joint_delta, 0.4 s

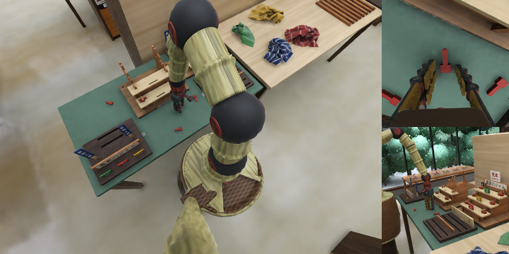R joints 9 13 50 99 1 18 -35, 466 -65 1, 0 0 -100, 43 -90 0, 40. Torso joints 248. Base. Camera 23 159 911, 29 -21 -93, -57 -82 0

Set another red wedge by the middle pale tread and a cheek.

R500500500500500500500469 B500500500
